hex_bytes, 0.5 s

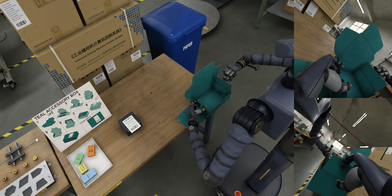R 393 1132 954, -60 66 -46, -53 -75 -39, 47, tips 15 16 124, 23 78 125, 6 78 125, -10 40 66, -21 39 60. L 202 1175 808, 77 13 62, 63 0 -78, 33, tips 20 -14 125, 16 -80 126, 7 -44 73, -9 -40 65, -21 -40 58. Base. Camera 2047, -11 79 60, 99 14 0

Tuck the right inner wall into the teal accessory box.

7FD86D924C606E57C580C80080080080D8067FF8008008008008008008008008008008008008008008009FA800800800800800800800800800800800800800800800800800800
